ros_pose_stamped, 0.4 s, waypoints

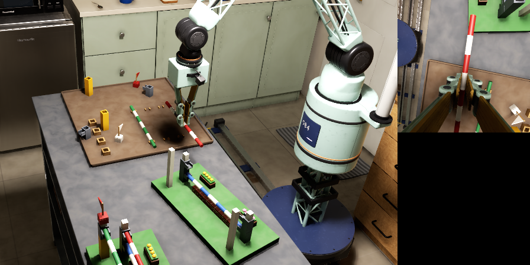R 739 2 129, 0 -2 -100, 100 6 0, 11. Base. Camera 1380 1344 1122, -38 -72 -58, -91 41 9
pose: {position: {x: 0.7393, y: 0.0018, z: 0.1288}, orientation: {x: 0.685, y: 0.729, z: -0.005, w: 0.006}}
gripper: {position: 0.0113}
base: {forward: 0.0000, left: 0.0000, turn_left: 0.000}

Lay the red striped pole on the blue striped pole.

pose: {position: {x: 0.7560, y: 0.1435, z: 0.1684}, orientation: {x: 0.661, y: 0.750, z: 0.000, w: -0.001}}
gripper: {position: 0.0000}
base: {forward: -0.0001, left: 0.0000, turn_left: 0.000}
